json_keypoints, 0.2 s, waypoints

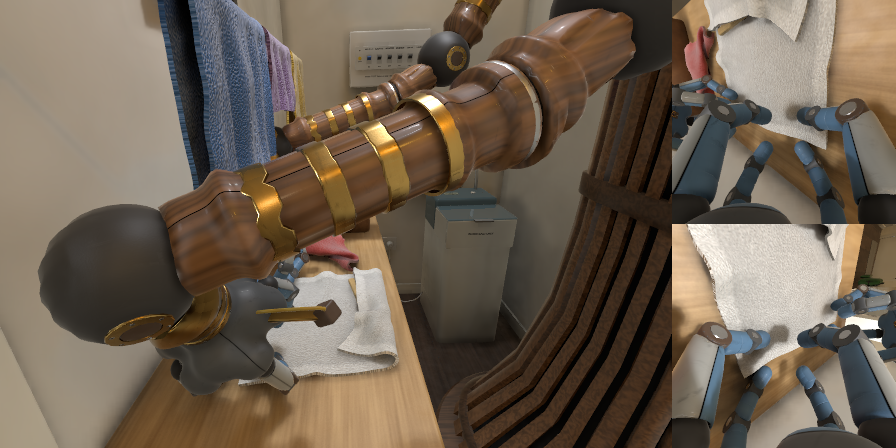R 675 111 895, -2 68 -73, 72 52 46, 56, tips 0 -38 178, 37 0 178, 0 38 178, -38 0 178. L 659 268 895, -2 -67 -74, -72 52 -45, 52, tips 0 37 177, 36 0 177, 0 -35 177, -35 0 177. Base. Camera 533 632 1202, 3 -93 -36, -100 -2 -3
{"right": {"points": [677.8, 28.6, 982.6, 647.6, 90.8, 877.3, 702.6, 130.4, 912.7], "thumb": [0.0, -37.9, 177.6], "index": [37.1, 0.2, 178.0], "middle": [0.0, 38.2, 178.2], "ring": [-38.2, 0.1, 178.0]}, "left": {"points": [661.7, 347.7, 984.3, 633.1, 286.6, 878.6, 685.4, 248.6, 911.2], "thumb": [0.0, 36.6, 177.4], "index": [35.6, 0.4, 177.0], "middle": [0.0, -35.5, 177.1], "ring": [-35.0, 0.1, 177.2]}, "base": [0.0, 0.0, 0.000]}

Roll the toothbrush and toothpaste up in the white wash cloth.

{"right": {"points": [675.7, 27.2, 980.5, 646.2, 89.9, 875.7, 699.7, 128.6, 910.2], "thumb": [0.0, -36.9, 177.7], "index": [33.3, 0.2, 176.7], "middle": [0.0, 33.9, 176.8], "ring": [-34.5, 0.1, 176.6]}, "left": {"points": [660.0, 348.9, 983.0, 631.4, 287.9, 877.3, 683.7, 249.9, 910.0], "thumb": [0.0, 37.1, 178.5], "index": [36.4, 0.4, 177.7], "middle": [0.0, -35.6, 177.8], "ring": [-35.9, 0.1, 177.6]}, "base": [-0.1, 0.0, 0.000]}
